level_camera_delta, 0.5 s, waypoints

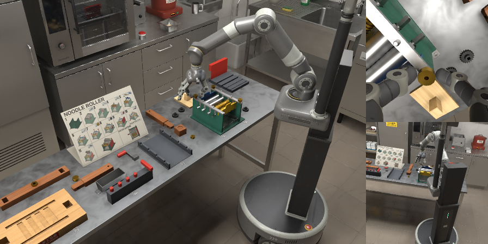R 82 1095 1771, 0 100 -1, -100 0 -3, 27, tips 0 -27 176, 30 95 176, 0 23 177, -30 97 176. Base. Camera 2115, 0 59 81, 100 -1 0

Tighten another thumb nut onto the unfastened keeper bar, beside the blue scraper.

R500499502501424500503t500500500i500528482m500502500r500526482 B500500500
